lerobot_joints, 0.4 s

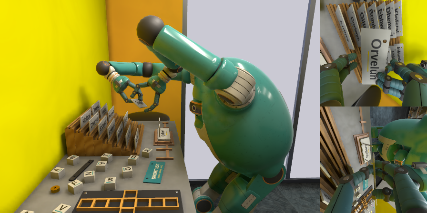R joints 107 59 -67 84 142 -107 -111, 413 -121 182, -72 29 -63, -66 2 75, 0, tips 0 -7 145, 12 9 147, -12 9 146. L joints 149 29 -90 125 -104 87 112, 400 -72 180, 69 -4 -72, 68 -30 67, 77, tips 0 47 146, 12 -46 147, -12 -46 147. Torso joints 386. Base. Camera 367 946 414, -5 -97 -24, -100 6 -1
{"right_j1.pos": 106.7, "right_j2.pos": 58.9, "right_j3.pos": -66.7, "right_j4.pos": 84.5, "right_j5.pos": 142.5, "right_j6.pos": -107.5, "right_j7.pos": -111.1, "right_grip.pos": 0, "right_thumb_x.pos": 0.0, "right_thumb_y.pos": -7.0, "right_thumb_z.pos": 144.7, "right_index_x.pos": 11.5, "right_index_y.pos": 8.6, "right_index_z.pos": 146.5, "right_middle_x.pos": -11.5, "right_middle_y.pos": 9.0, "right_middle_z.pos": 146.4, "left_j1.pos": 149.5, "left_j2.pos": 28.8, "left_j3.pos": -90.5, "left_j4.pos": 125.4, "left_j5.pos": -104.2, "left_j6.pos": 87.1, "left_j7.pos": 112.3, "left_grip.pos": 61, "left_thumb_x.pos": 0.0, "left_thumb_y.pos": 47.4, "left_thumb_z.pos": 145.6, "left_index_x.pos": 11.5, "left_index_y.pos": -46.5, "left_index_z.pos": 146.8, "left_middle_x.pos": -11.5, "left_middle_y.pos": -45.9, "left_middle_z.pos": 146.7, "t1.pos": 385.6, "forward.pos": 0.0, "left.pos": 0.0, "turn_left.pos": 0.0}

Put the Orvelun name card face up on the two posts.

{"right_j1.pos": 106.7, "right_j2.pos": 58.9, "right_j3.pos": -66.7, "right_j4.pos": 84.5, "right_j5.pos": 142.5, "right_j6.pos": -107.5, "right_j7.pos": -111.2, "right_grip.pos": 0, "right_thumb_x.pos": 0.0, "right_thumb_y.pos": 3.7, "right_thumb_z.pos": 139.5, "right_index_x.pos": 11.5, "right_index_y.pos": -2.3, "right_index_z.pos": 141.6, "right_middle_x.pos": -11.5, "right_middle_y.pos": -0.3, "right_middle_z.pos": 142.2, "left_j1.pos": 149.6, "left_j2.pos": 28.9, "left_j3.pos": -89.9, "left_j4.pos": 124.5, "left_j5.pos": -102.4, "left_j6.pos": 87.0, "left_j7.pos": 110.5, "left_grip.pos": 59, "left_thumb_x.pos": 0.0, "left_thumb_y.pos": 45.4, "left_thumb_z.pos": 145.6, "left_index_x.pos": 11.5, "left_index_y.pos": -44.3, "left_index_z.pos": 146.8, "left_middle_x.pos": -11.5, "left_middle_y.pos": -44.1, "left_middle_z.pos": 146.7, "t1.pos": 385.6, "forward.pos": -0.2, "left.pos": -0.2, "turn_left.pos": 0.0}
